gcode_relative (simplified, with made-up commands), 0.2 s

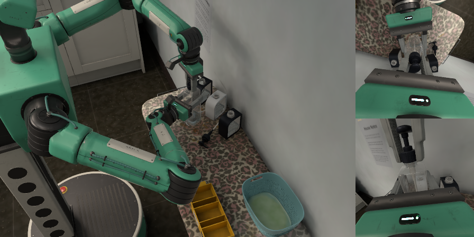R 599 -32 917, 90 44 0, 44 -90 1, 56. L 585 -38 978, -1 0 -100, -12 99 0, 31. Base. Camera 235 -1018 1882, 19 67 -72, 94 -34 -6

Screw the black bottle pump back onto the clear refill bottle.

T1 G91 G1 X0.0 Y0.0 Z0.0 A0.0 B0.0 C0.0 S49.7
T2 G91 G1 X0.0 Y0.0 Z0.0 A0.1 B0.1 C-1.7 S0.0
